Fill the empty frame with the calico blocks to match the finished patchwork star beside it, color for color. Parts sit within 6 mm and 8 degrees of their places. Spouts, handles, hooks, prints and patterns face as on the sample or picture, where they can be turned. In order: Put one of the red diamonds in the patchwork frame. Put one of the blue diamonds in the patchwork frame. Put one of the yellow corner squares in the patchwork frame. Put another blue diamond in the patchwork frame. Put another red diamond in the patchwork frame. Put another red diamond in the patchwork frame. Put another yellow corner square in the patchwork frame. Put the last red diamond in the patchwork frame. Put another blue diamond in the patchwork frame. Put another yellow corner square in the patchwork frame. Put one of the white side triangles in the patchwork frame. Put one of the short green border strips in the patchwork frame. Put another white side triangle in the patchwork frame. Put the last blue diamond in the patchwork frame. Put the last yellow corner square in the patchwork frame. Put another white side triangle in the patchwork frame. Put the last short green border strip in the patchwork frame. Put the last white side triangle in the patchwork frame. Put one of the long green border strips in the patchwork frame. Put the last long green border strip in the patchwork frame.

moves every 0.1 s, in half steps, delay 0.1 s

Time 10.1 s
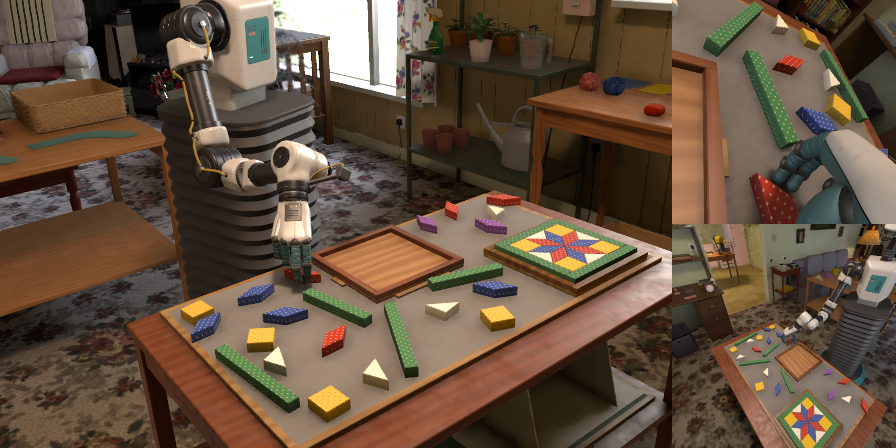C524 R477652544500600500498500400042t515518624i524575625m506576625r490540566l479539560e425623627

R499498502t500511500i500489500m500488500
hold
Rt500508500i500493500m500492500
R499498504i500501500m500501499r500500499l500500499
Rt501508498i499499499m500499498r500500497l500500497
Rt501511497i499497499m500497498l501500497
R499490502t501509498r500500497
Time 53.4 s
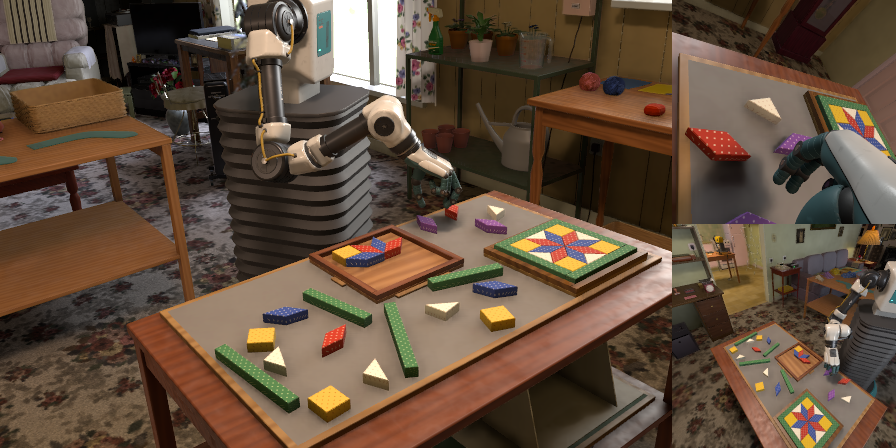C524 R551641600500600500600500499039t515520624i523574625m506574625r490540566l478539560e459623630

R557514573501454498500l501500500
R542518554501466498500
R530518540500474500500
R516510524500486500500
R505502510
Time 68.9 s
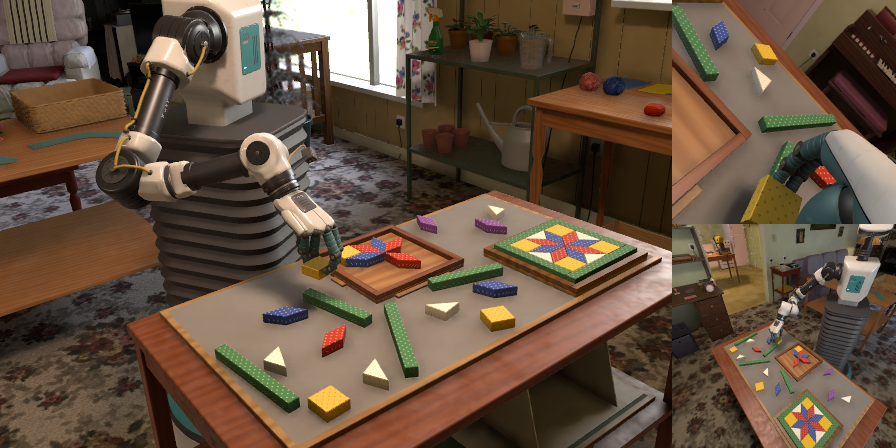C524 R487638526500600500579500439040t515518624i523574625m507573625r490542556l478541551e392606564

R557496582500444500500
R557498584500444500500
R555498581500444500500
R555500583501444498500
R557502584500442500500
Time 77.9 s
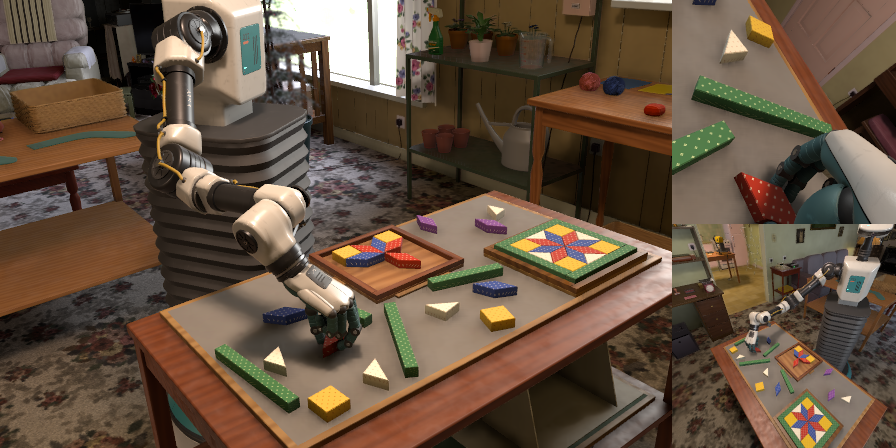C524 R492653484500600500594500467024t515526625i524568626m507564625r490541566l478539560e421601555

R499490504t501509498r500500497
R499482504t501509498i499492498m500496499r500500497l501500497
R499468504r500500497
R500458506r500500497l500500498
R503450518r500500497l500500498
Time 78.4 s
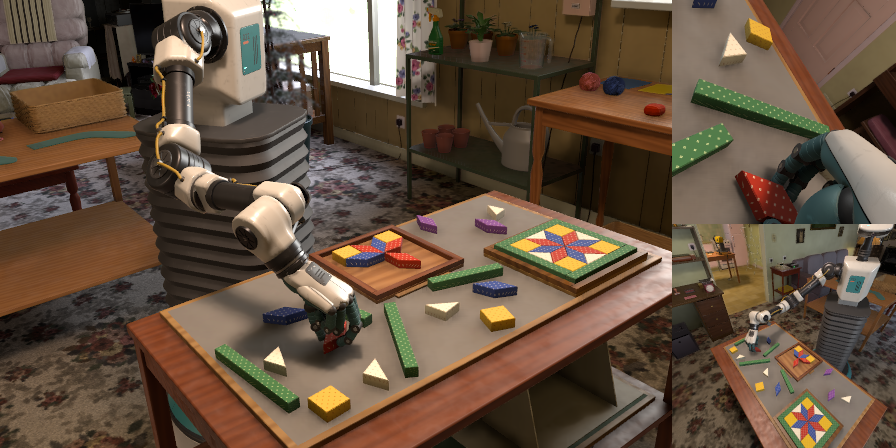C524 R492651484500600500594500467023t515528624i524569625m506563624r490540561l479539556e420600554

R509450534
R517456555r500501497l500501498
R522464573
R528474590501502498500
R529482598t502509498r500501499l500501499
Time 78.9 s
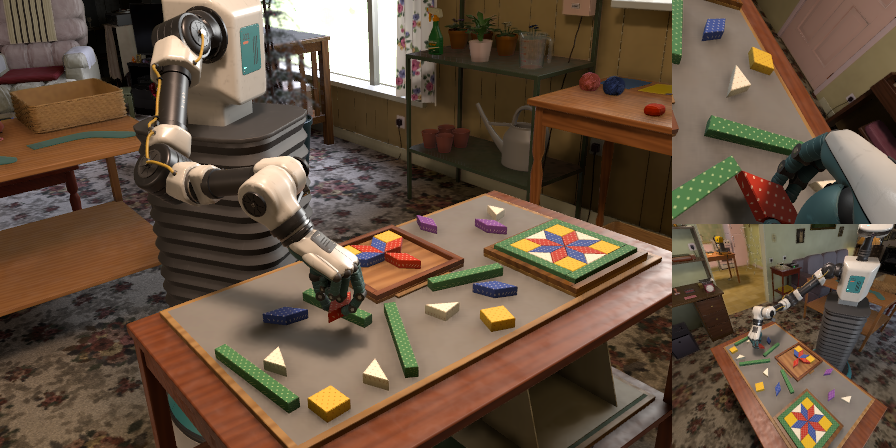C524 R495640493500600499594500467023t515528624i524569625m506563624r490541558l479540553e414601555

R532490601
R532492601502502501500
R532496601r499501499l500501499
R532498601
R531504599
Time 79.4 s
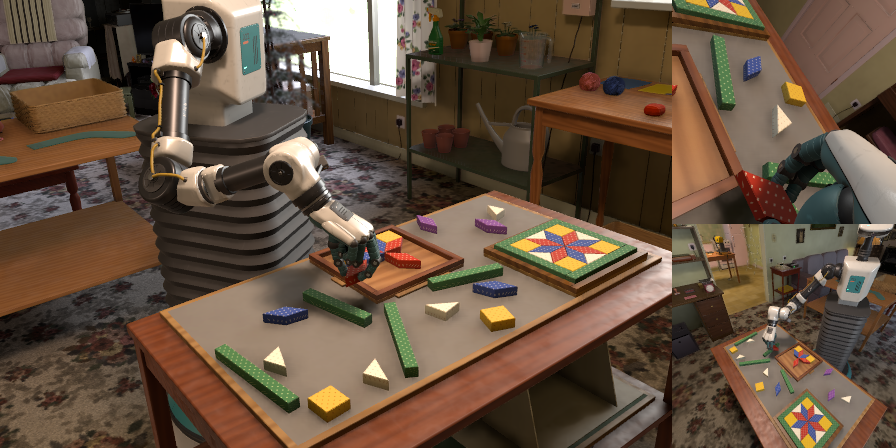C524 R503638517500600500594500465023t515528624i524569625m506563624r490542557l478541552e414611564

R531508599500502500500
R527512591
R526514581
R520516560
R514516544
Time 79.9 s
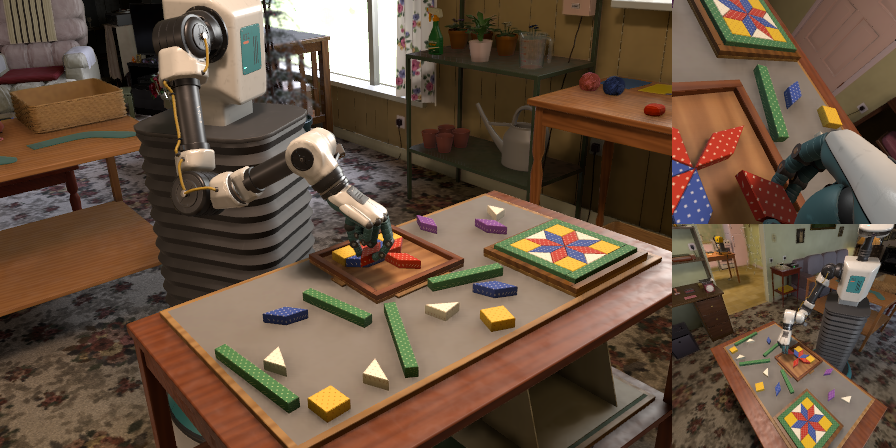C524 R510641540500600500593500464023t515528624i524569625m506563624r490542556l478542551e424623584

R505510525
hold
hold
hold
R498506501500502500500
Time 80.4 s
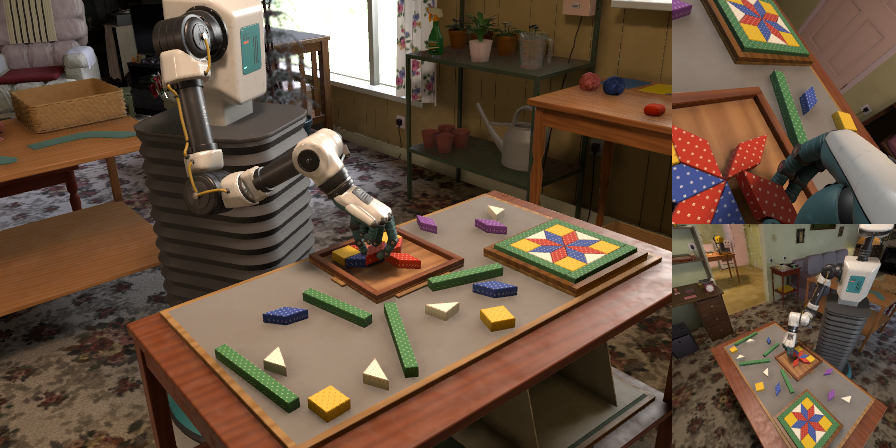C524 R512644546500600500593500464023t515528624i524569625m506563624r490542556l478542551e427626591

R497516503500504500500
R497524503
R499524504
R499522504
R500516506
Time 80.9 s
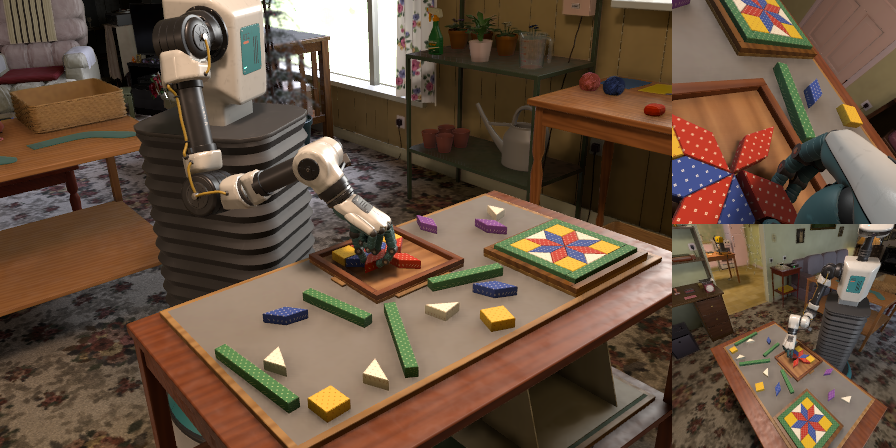C524 R512649546500600500593500463023t515528624i524569625m506563624r490542556l478542551e425626593

hold
R500500506
hold
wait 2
R499498502t501507499i499494499
R499500502t500502500i500498500m500499500
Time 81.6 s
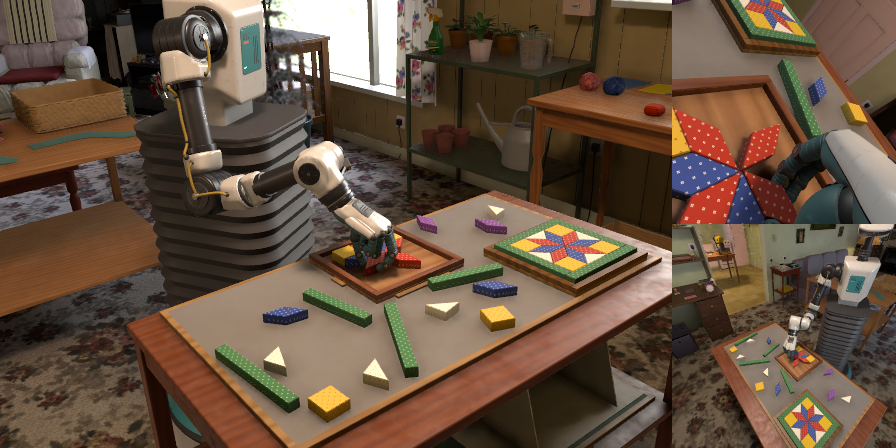C524 R512651546500600500593500463023t515528624i524569625m506563624r490542556l478542551e425627594

Rt500499500i500501500m500501500
Rt500497500i500503500m500504500
R499492502t500496500i500504500m500505500
R499484502
R499466502i500500499m500504501r500498502l500499501
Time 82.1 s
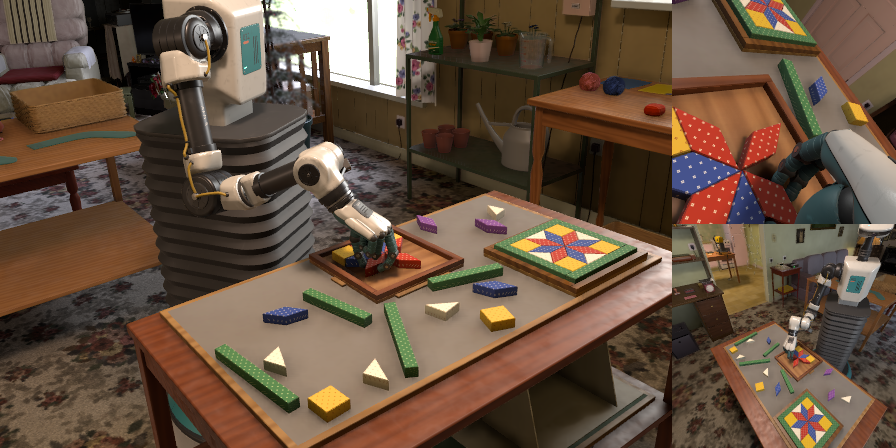C524 R512651547500600500593500463029t515525624i524572625m506566624r490542556l478542551e425627594

R499454502t500498500i500499500m500504501r500498506l501498505
R499462502r500500505l500499503
Rr500500504l501498505
Rr500500502l501499504
Rr500500502
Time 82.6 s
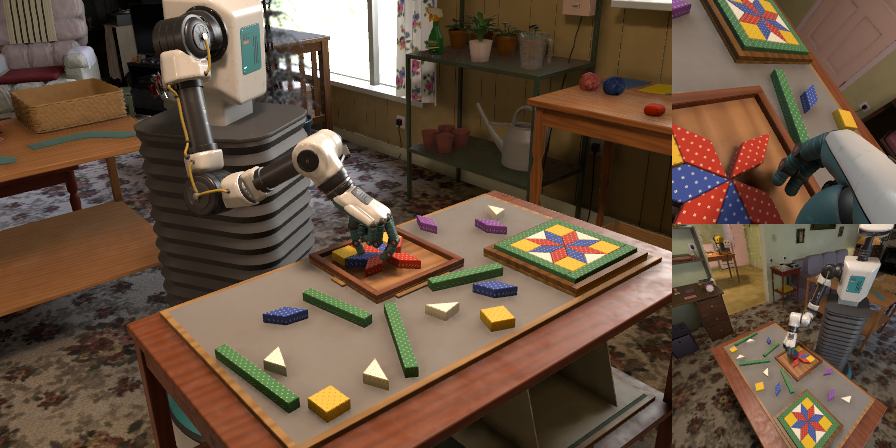C524 R512644546500600500593500463034t515522624i524572625m506571625r490541561l478540555e426626593

R499496502r500500502
Rr500500502l500500502 B500499503
Rr500500502 B500497513
Rr500500502 B499494528
B499490544
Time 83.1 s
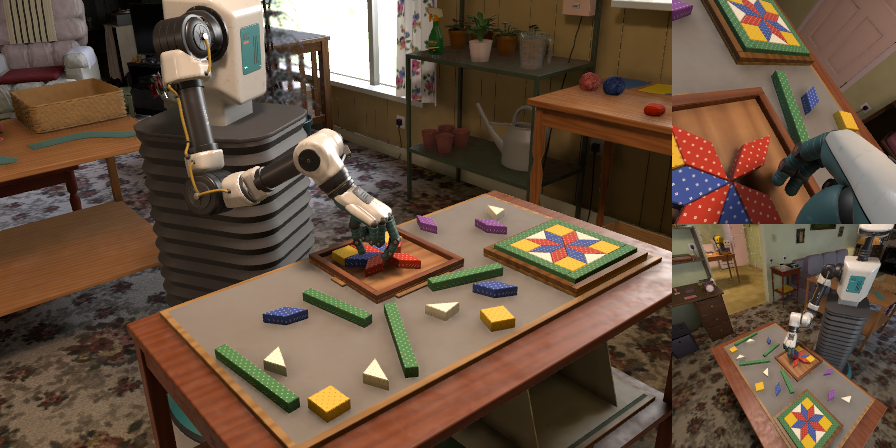C524 R513644547500600500593500464034t515522624i524572625m506571625r490541565l478539559e427626592

Rr500499501 B499487557
B500484567
B500483572
B500482576
B499482576
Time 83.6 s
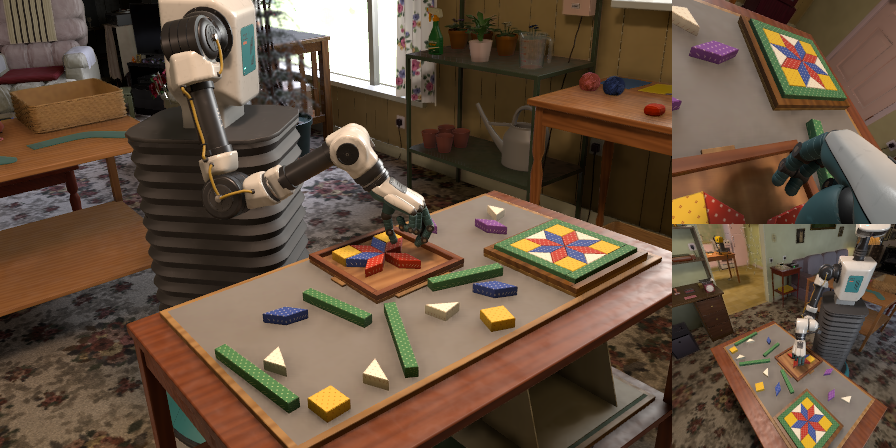C524 R532644560500600500599500484034t515522624i524572625m506571625r490540566l478539560e439626587

B499483574
B499485567
B500487557
B500490544
B500493530
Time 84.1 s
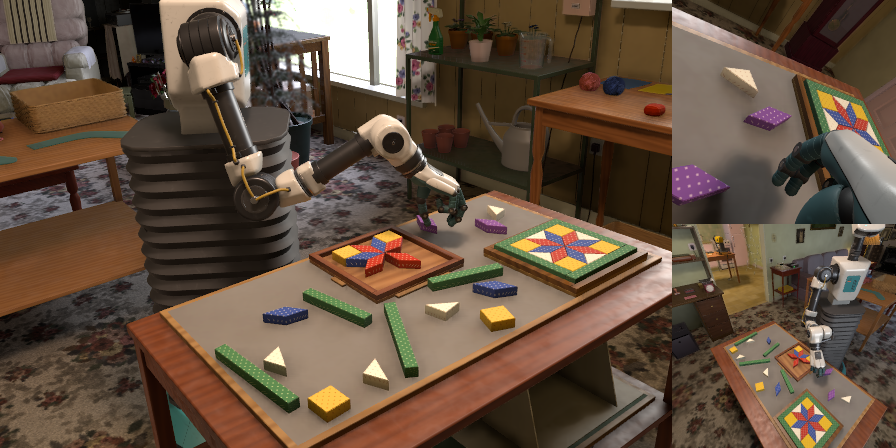C524 R551644581500600500600500508034t515522624i524572625m506571625r490540566l478539560e454626584

B500496515
hold
hold
hold
hold
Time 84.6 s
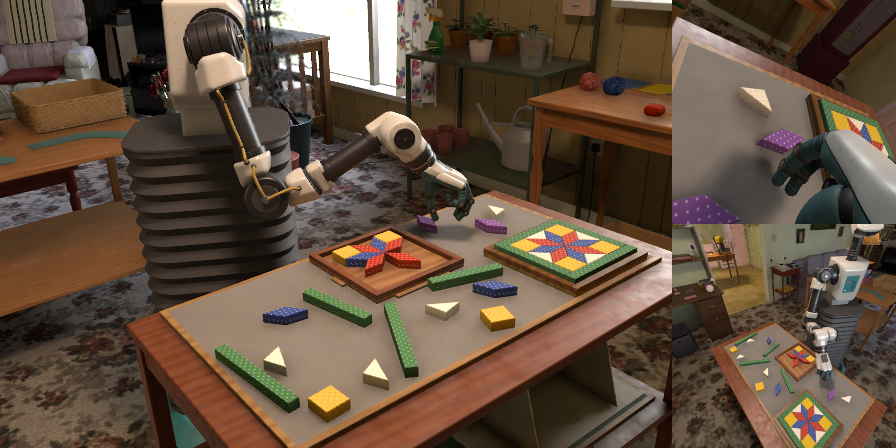C524 R554644586500600500599500514034t515522624i524572625m506571625r490540566l478539560e457626584

R501498488500508500500t500496500i500503500m500504500
R504496474500518500500
R507492456500530500500i500503500
R510486447500538500500
R514484433498548499500
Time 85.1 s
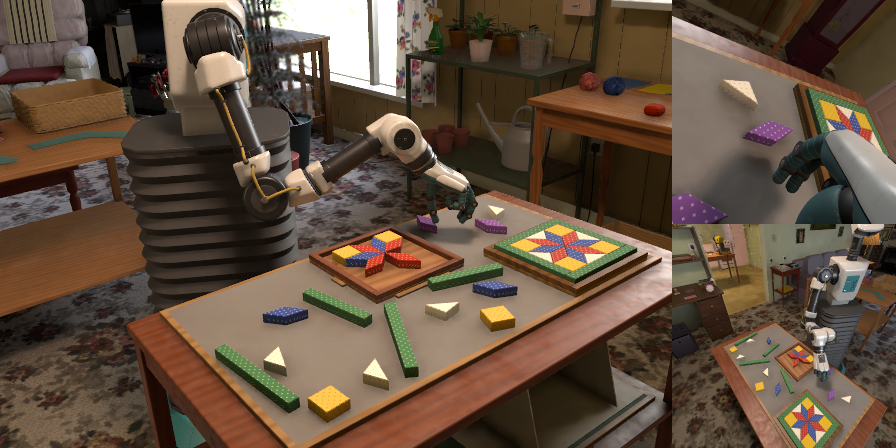C524 R555644582500600501600500503041t515519624i524575625m506575625r490540566l478539560e457626581

R513484427498552499500
R515488423500554500500
R515488421500556500500
R515492421498556499500
R513492422498554499500
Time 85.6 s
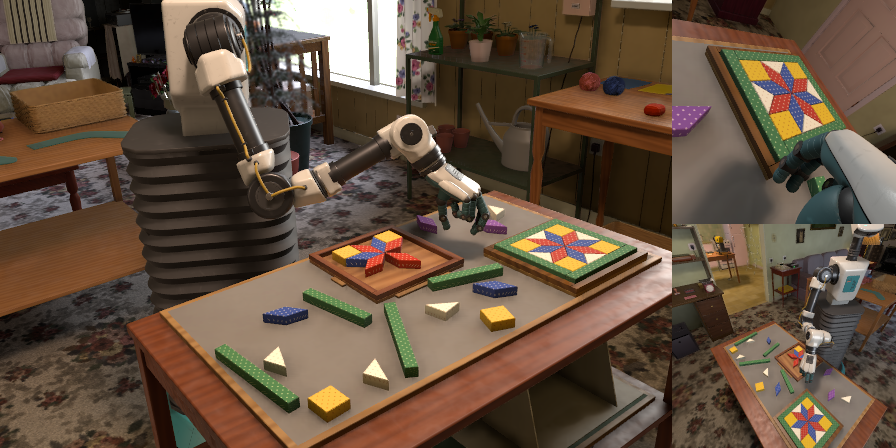C524 R559641563500600501592500461042t515518624i524575626m506575625r490540566l478539560e462622575

R513496420498554499500
R515496421500554500500
R515500421500556500500
R513500420498556499500
R513506422498554499500
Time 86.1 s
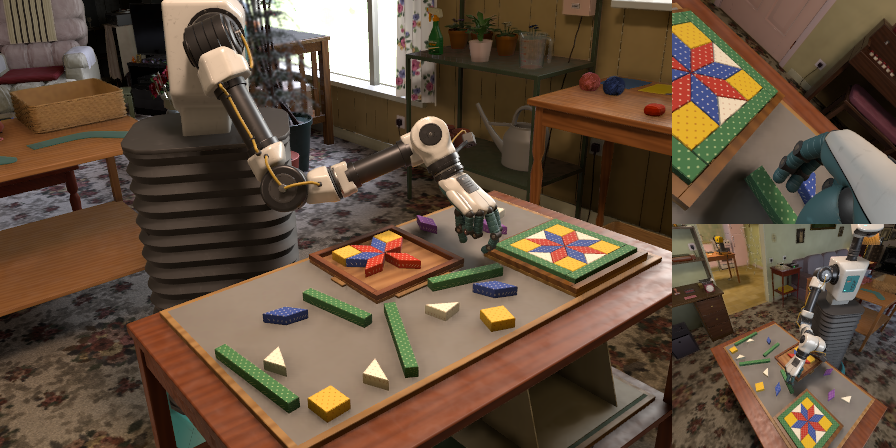C524 R563641543500600501564501423042t515518624i524575626m506575625r490540566l478539560e470617571

R514508425498552499500
R512510431500548500500
R510510438500544500500
R507512454498534499500
R505512468498524499500
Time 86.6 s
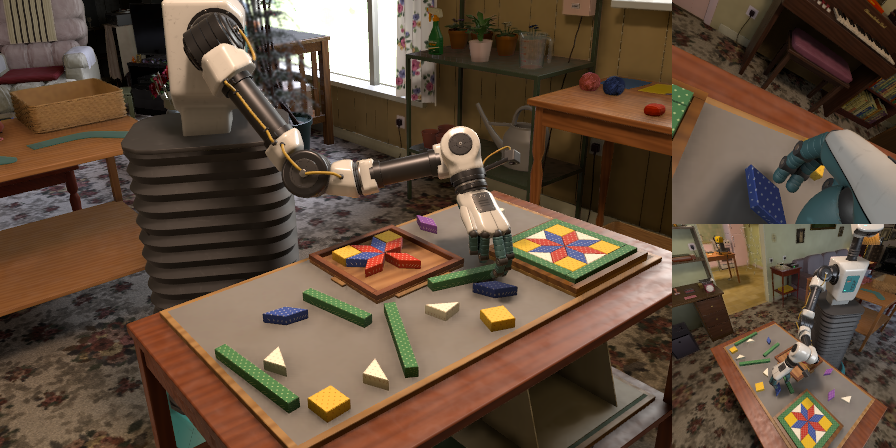C524 R566644525500600501526501403042t515518624i524575626m506575625r490540566l478539560e482609570

R500508485
hold
R498496501
hold
hold
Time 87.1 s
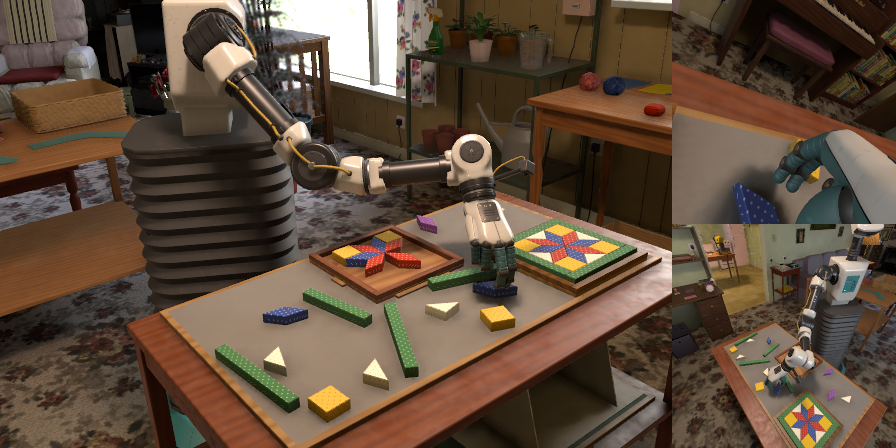C524 R567646520500600500515500401042t515518624i524575626m506575625r490540566l478539560e486606570

R503496509
R506494514499498502500
R507494512
hold
hold
hold
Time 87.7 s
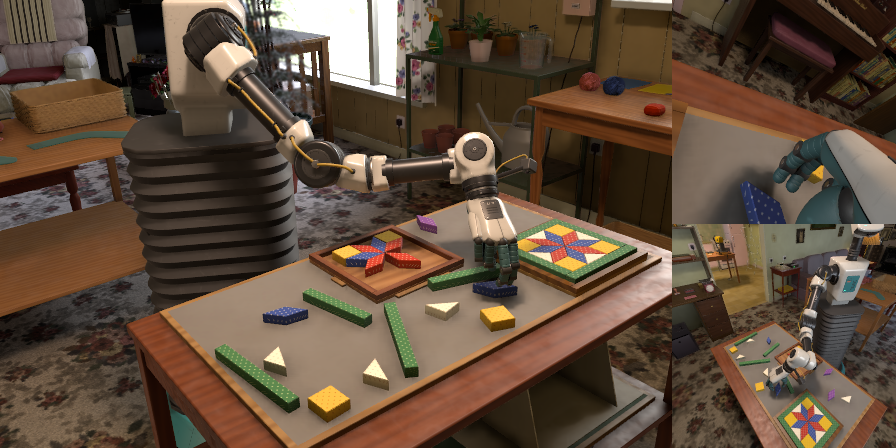C524 R568646522499600500516500401042t515518624i524575626m506575625r490540566l478539560e487606572

R495514503
R495528503
R495532503
R498518501499500498500
R498508501
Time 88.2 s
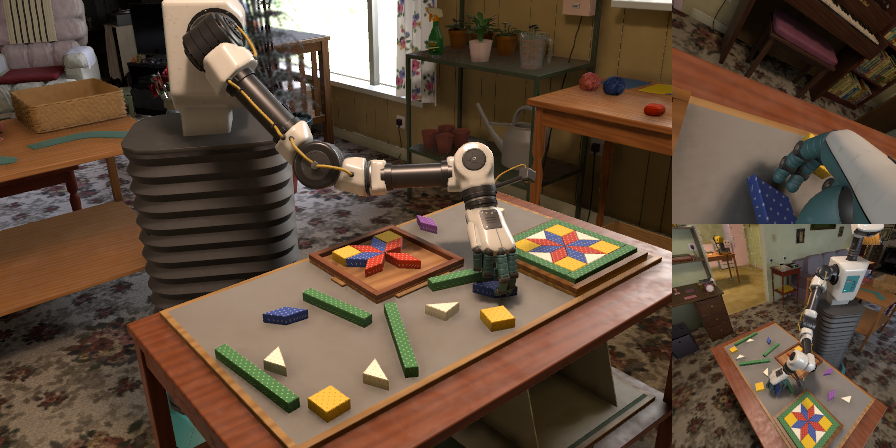C524 R568651522499600500516500401042t515518624i524575626m506575625r490540566l478539560e487607573

hold
R499496502
hold
hold
R498498501t500512500i500488500m500488500
Rt500505500i500498500m500498500l500500499
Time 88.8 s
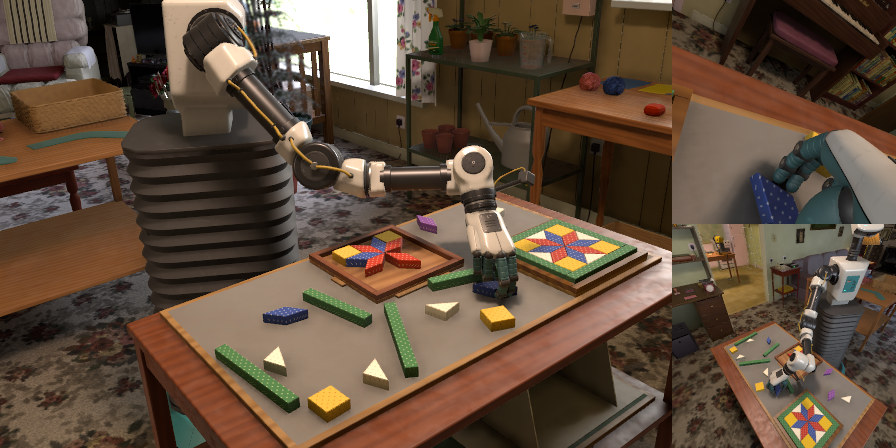C524 R568653522500600500516500401041t515518624i524575626m506575625r490540566l478539560e487607573

Rt500504500i500496500m500497500l501500500
Ri500498500m500499500
Rt501505499i500494499m500495499r500500499l500500499
Rt501509498i499493498m500493498r500500497l500500497
R498490501t501512497i499493498m500494498
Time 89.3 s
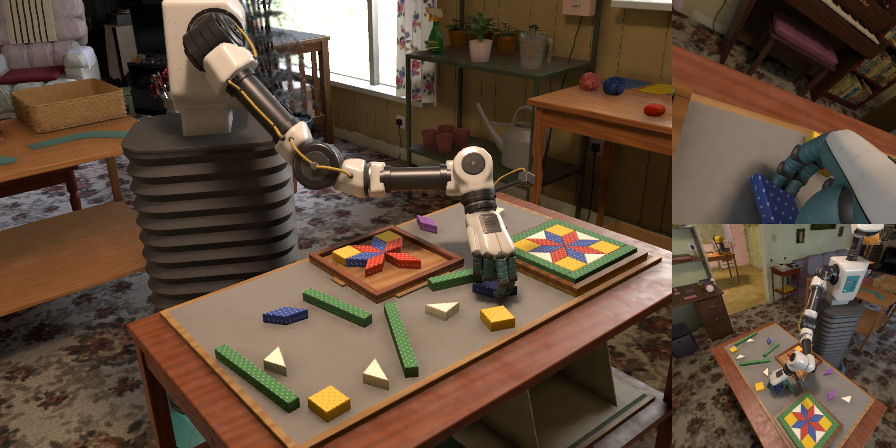C524 R568653522500600500516500401028t515524624i524568626m506568625r490540566l479539559e487607573

R498482501r500500497l501501497
R498468501i499495499r500500497l501501498
R496458505l501501498
R487452515500496500500r500500497l500500498
R473450529500490500500
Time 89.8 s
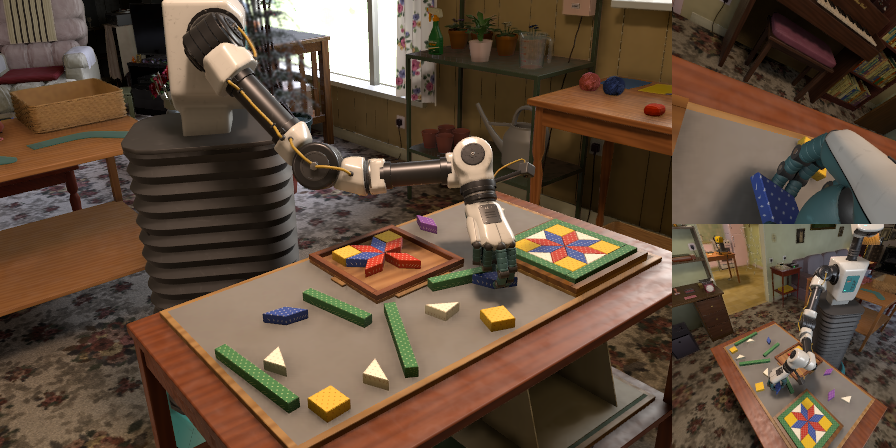C524 R568647522500600500516499401027t515526624i523567625m506568625r490540561l479540555e486607572

R455454547500482500500i500494499r500501497l500500498
R441458564500478500500
R431472578502474501500r500501498l500501498
R424484586501470502500
R421498589501468502500
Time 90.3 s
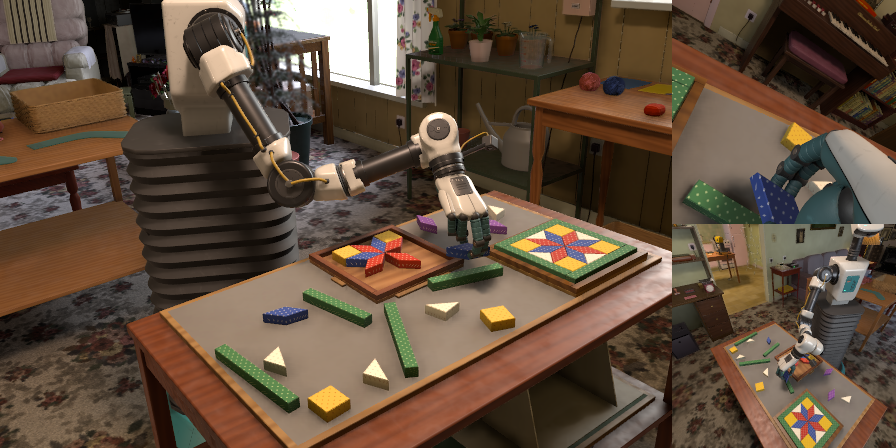C524 R556638536501600500533499406027t515526624i524567625m506568625r490541558l478541552e473615570

R422504587500470500500r500501499l500501499
R428510581502472501500
R437516573502476501500
R452520555502482501500r500501499
R465522540500486500500
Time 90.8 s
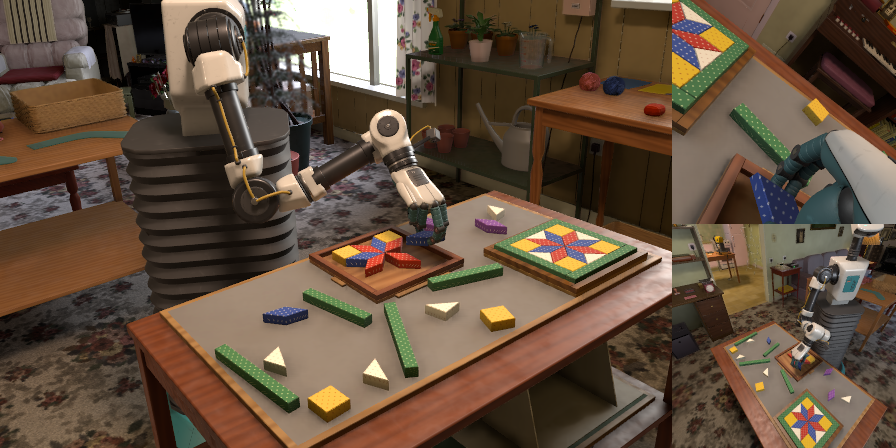C524 R538641556500600500554500416027t515526624i524567625m506568625r490542557l478542551e453625575

R481514522
hold
hold
hold
hold
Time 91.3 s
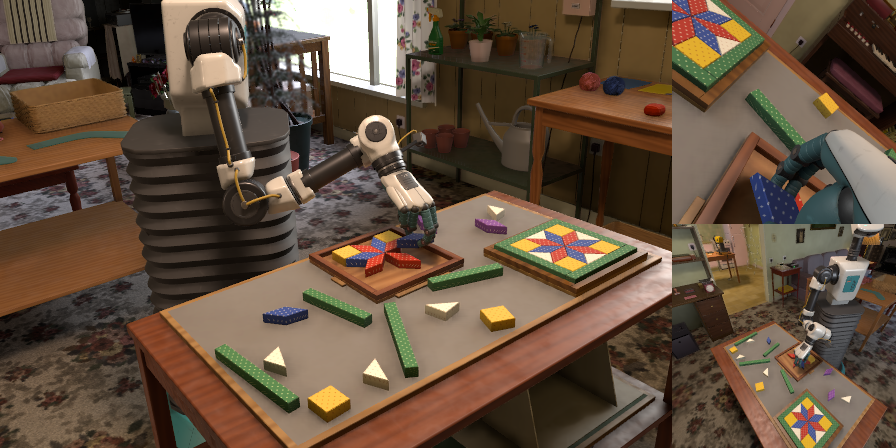C524 R535644559500600500558500418027t515526624i524567625m506568625r490542556l478542551e447627579

R501506502
R501516502500502500500
R501524502
R499524502500502500500
R498520499
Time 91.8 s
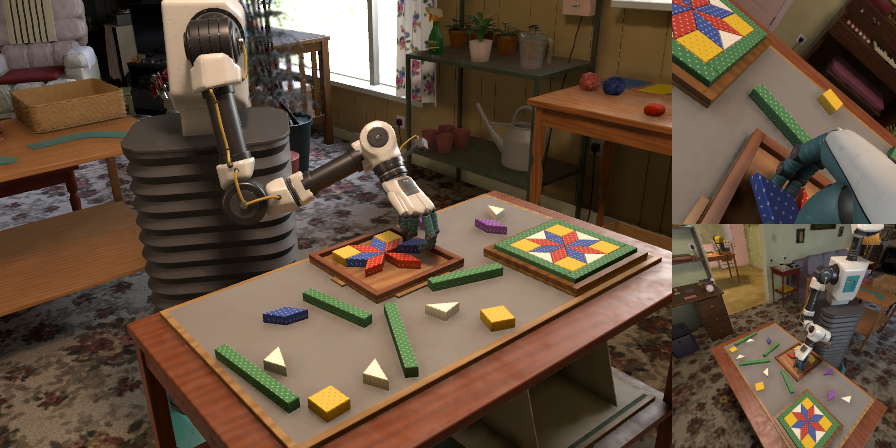C524 R536647559500600500557500418027t515526624i524567625m506568625r490542556l478542551e446628580

R498516499
R498508499
hold
hold
R499498502t500508499i499496499m500496499
R499500502t500503500i500499500m500499500
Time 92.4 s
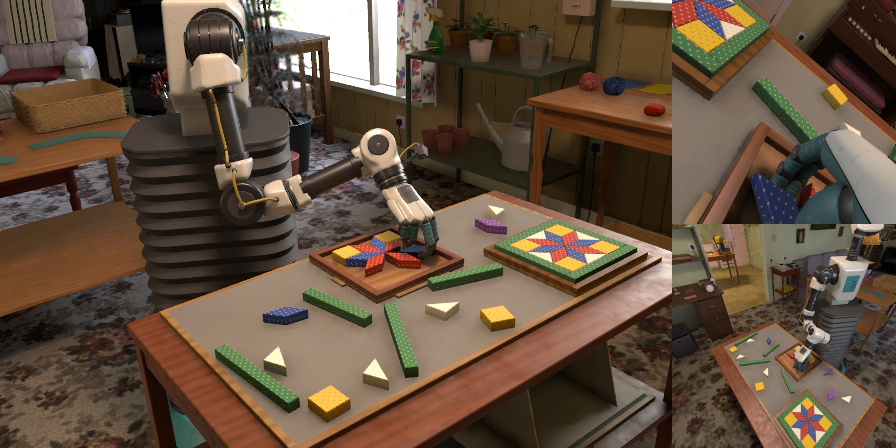C524 R535651559500600500557500418027t515526624i524567625m506568625r490542556l478542551e445628580

Rt500499500i500501500m500501500
Rt500497500i500503500m500503500
R499496502i500503500m500503500
R499490502
R499480502i500503500m500502500r500498502l500499501
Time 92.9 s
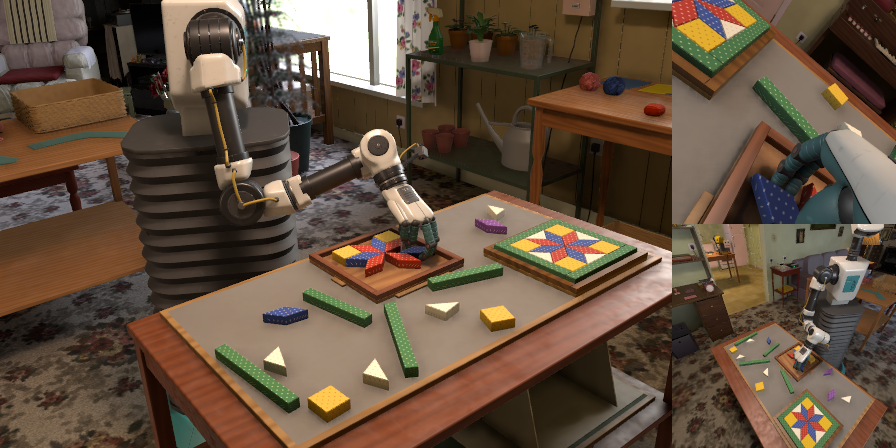C524 R535651559500600500557500418033t515523624i524570626m506571625r490542556l478542551e445628580

R501472502499496502500r500498506l501498505
R505476504503478505500l500499503
R509484505505456510500t500499500l501498505
R511492505507440512500r500500502l500499504
R513494506509432513500r500500502
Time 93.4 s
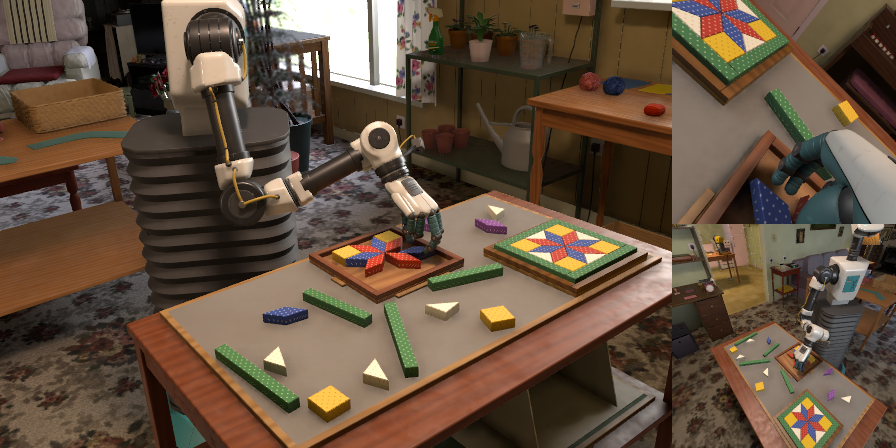C524 R537647559495600502571505430035t515522624i524573626m506572625r490540562l478540556e446626576

R514496508511432514500r500500502l500500502
R514496510511432514500r500500502l501500502
R512496510507444511500r500500502
R508496507506458508500r500500502
R505502504503476505500
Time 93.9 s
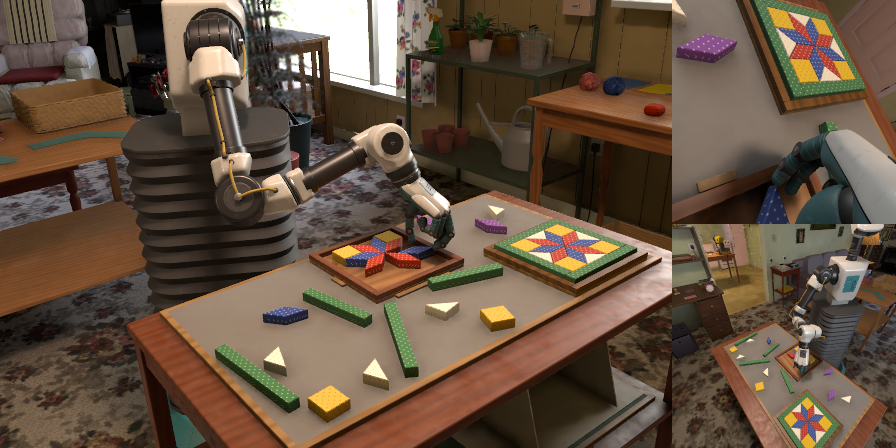C524 R539647561483598503596517477036t515521624i524573626m506572625r490540565l479539560e447619559

R498506501
R482508505
R467504507
R462502508
R469500505
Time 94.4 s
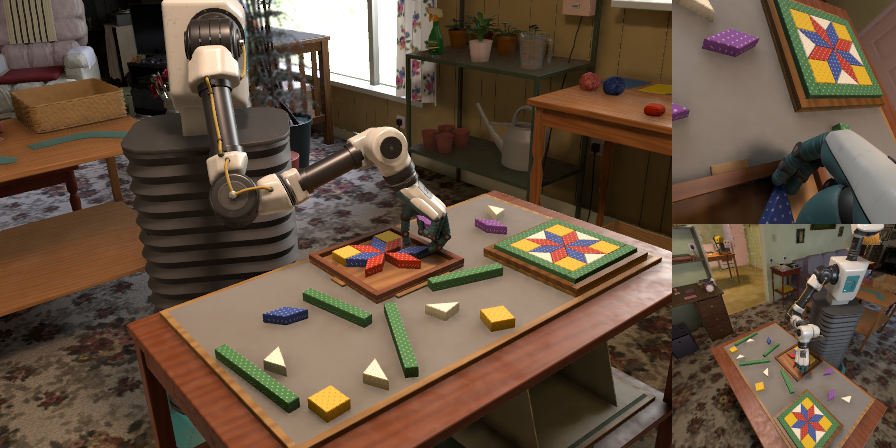C524 R536648562481598502597519484036t515521624i524573626m506572625r490540566l479539560e445617556

R482500505
R491496502
R499492502
R502488501501500498500
R502484501500500494500
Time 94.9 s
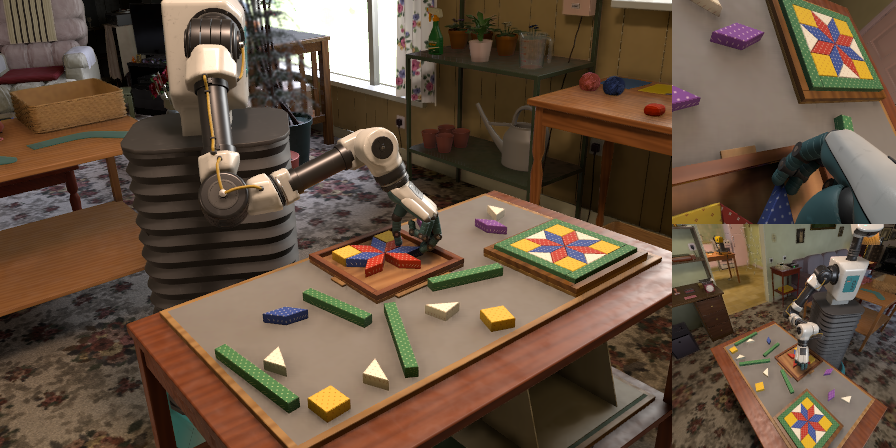C524 R533648562481598503597519484036t515521624i524573626m506572625r490540566l479539560e441615552

R499484502499500489500
R497488503498500491500
hold
hold
hold
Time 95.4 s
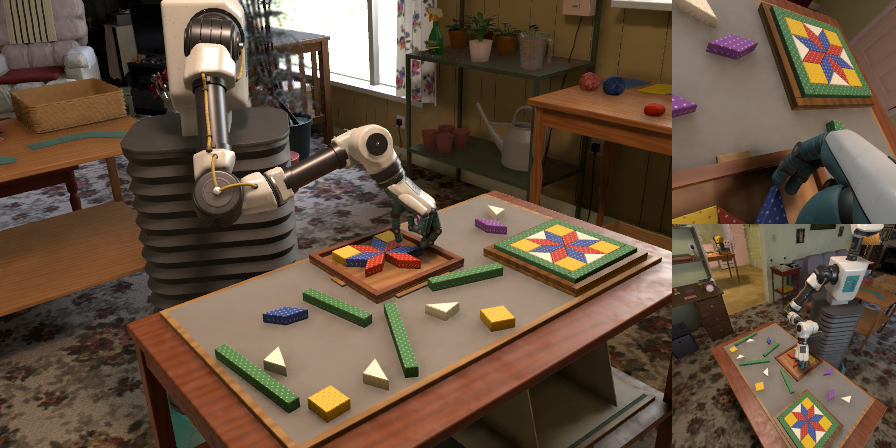C524 R533646562487599502598514484036t515521624i524573626m506572625r490540566l479539560e438613550

hold
hold
R501498502
hold
R501498502
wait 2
R506490487499508496500t500490500i500509500m500510500
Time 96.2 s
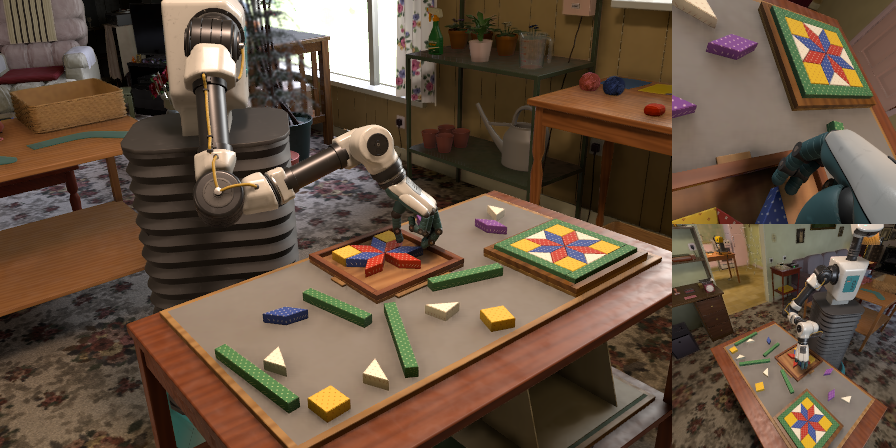C524 R533646562487599502598514484036t515521624i524573626m506572625r490540566l479539560e439614550

R514482469497518489500
R523476442496530486500m500508500
R530478426496538486500
R539482411495546488500
R543486404495550490500
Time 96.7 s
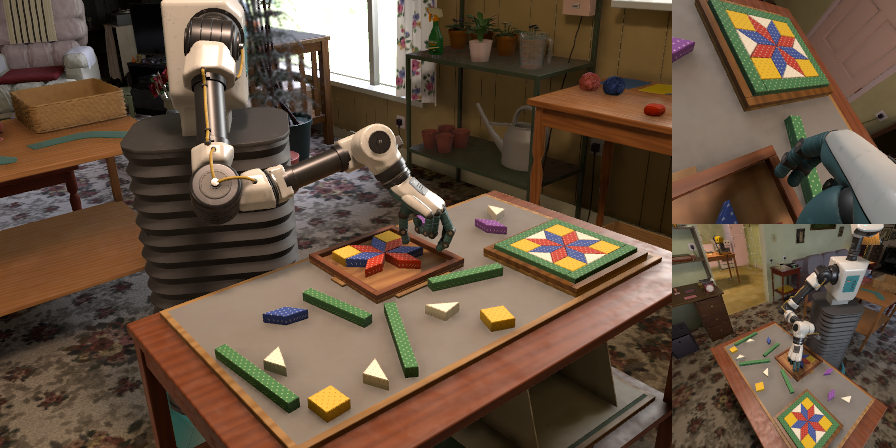C524 R538642550496600502593505463055t514512624i524581626m506582625r490540566l479539560e439608544

R545490399496554493500
R545492399497554497500
R547496399498554499500
R547498397498554499500
R548504395498554499500
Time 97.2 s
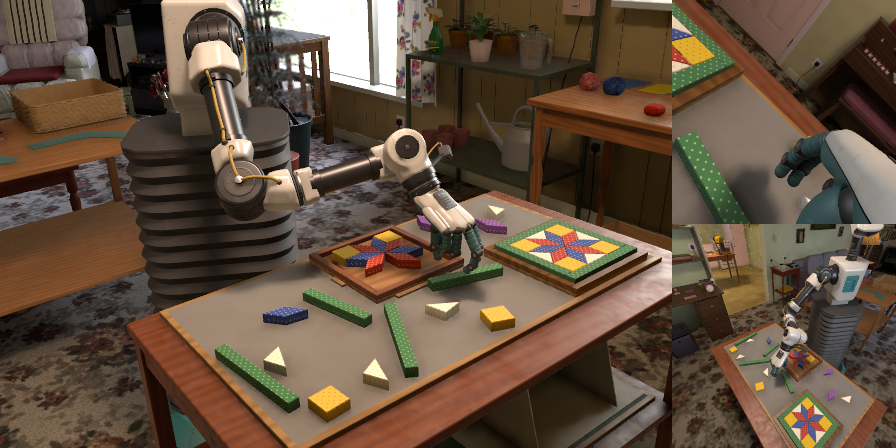C524 R550641524500600501567500426055t514512624i524582626m506582625r490540566l479539560e451608546

R545508399498554499500
R542512408498550499500
R535512423498542499500
R528516441498532501500
R518516460499522502500
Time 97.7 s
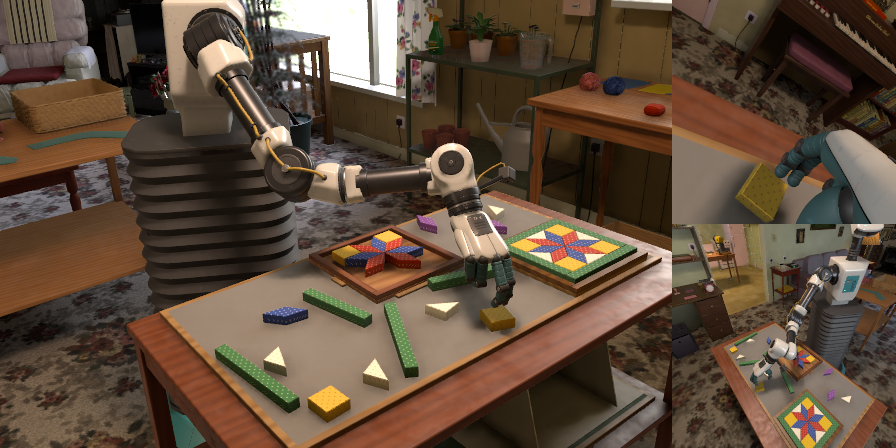C524 R560644501500600501532500405055t514512624i524582626m506582625r490540566l479539560e475604554

R508510481498512499500
hold
hold
hold
hold
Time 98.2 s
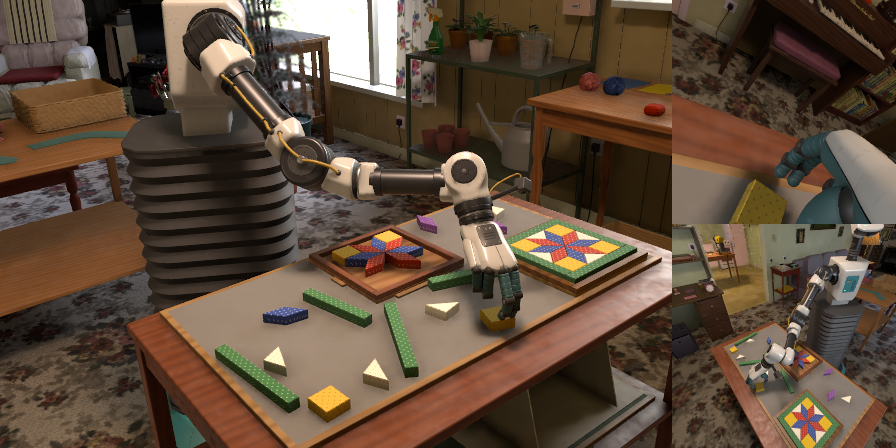C524 R562646497500600500524500403055t514512624i524582626m506582625r490540566l479539560e483601558

hold
hold
hold
R495494503
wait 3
R498510501
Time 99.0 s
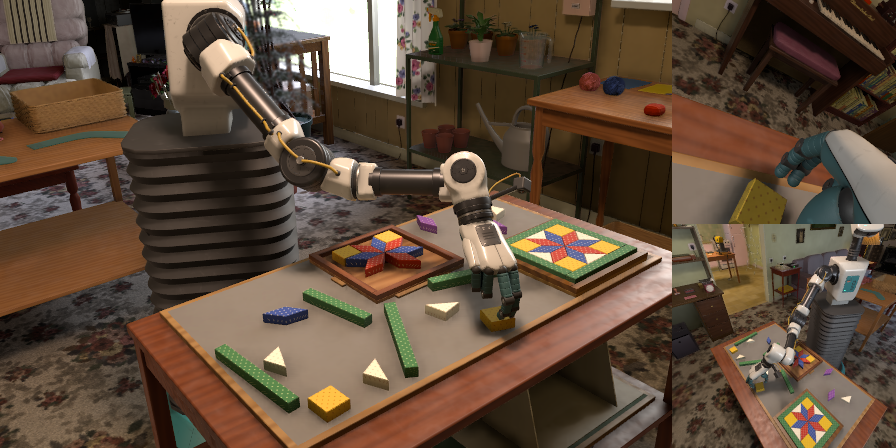C524 R562646497500600500525500403055t514512624i524582626m506582625r490540566l479539560e482601558

R498522501
R498526501
R498516501500500500500
R497508503
hold
